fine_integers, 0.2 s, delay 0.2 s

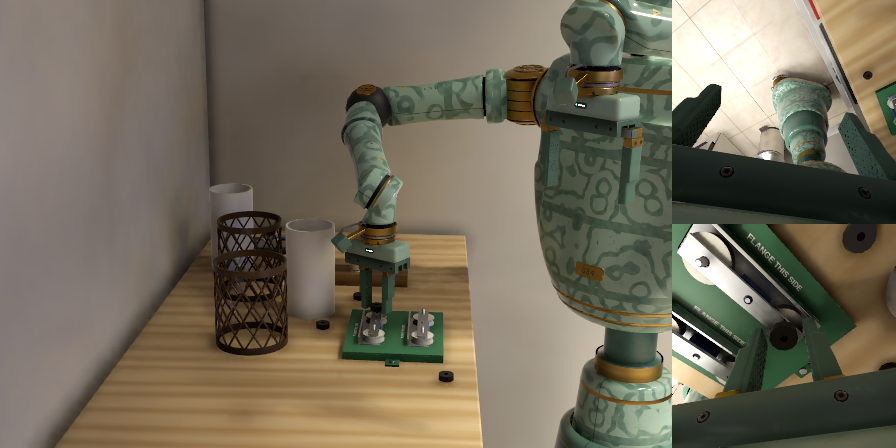R 430 -248 949, 0 0 -100, 22 -98 0, 34. L 517 253 1279, 0 0 -100, 0 -100 0, 110. Base. Camera 1572 1026 1593, -61 -74 -28, -77 63 0
43033,-24848,94904,-31222,-3431,-10,3401,51731,25291,127948,31414,14,-18,11000,0,0,0

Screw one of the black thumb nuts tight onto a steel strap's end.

43106,-24858,94826,-31366,1677,5,1770,51716,25272,127957,31414,14,-10,11000,-1,-7,5
